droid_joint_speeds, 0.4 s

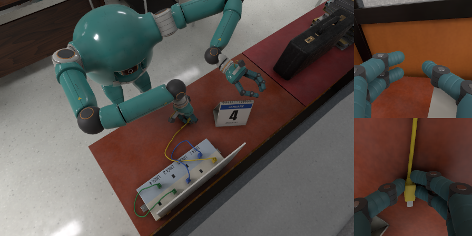R joints 128 35 -73 92 90 -82 -116, 515 95 17, 14 20 -97, -92 -35 -20, 6, tips 0 -17 145, 12 5 145, -12 8 146. L joints 157 101 -127 135 11 -73 -173, 613 357 162, 95 28 -14, 26 -95 -15, 22, tips 0 20 145, 12 -19 146, -12 -19 147. Torso joints 272. Base. Camera 839 -189 844, -38 27 -89, 54 84 2

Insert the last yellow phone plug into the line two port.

[0.12, 0.03, 0.01, -0.02, 0.09, -0.05, -0.06, 1.00, 0.000, 0.000, 0.000, 0.000, 0.000, 0.000, 0.000, 0.000, 0.000, 0.00, 0.00, 0.00, 0.01, 0.00, 0.00, 0.00, 0.83, 0.000, 0.000, 0.000, 0.000, 0.000, 0.000, 0.000, 0.000, 0.000, 0.001, 0.000, 0.000, 0.000]
